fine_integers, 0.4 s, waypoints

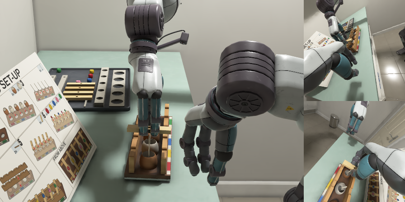R 685 111 126, 0 0 -100, 31 95 0, 15, tips 21 40 153, 33 77 154, 9 76 154. L 638 349 141, 0 0 -100, -15 99 0, 20, tips 21 -38 153, 30 -78 155, 6 -78 154. Base. Camera 923 974 559, -25 -89 -38, -96 26 2
68530,11051,12641,-4894,-31029,61,1540,2126,4040,15292,3299,7679,15393,851,7561,15392,63804,34912,14149,2330,-31290,42,1973,2120,-3790,15297,2978,-7770,15463,594,-7835,15408,0,0,0

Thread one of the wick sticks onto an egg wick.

68547,11068,12512,-4898,-31030,53,56,2216,5118,15031,3237,7201,15248,820,7011,15156,63804,34888,14149,2329,-31288,42,2020,2102,-3791,15300,2975,-7793,15469,597,-7845,15406,-2,5,2
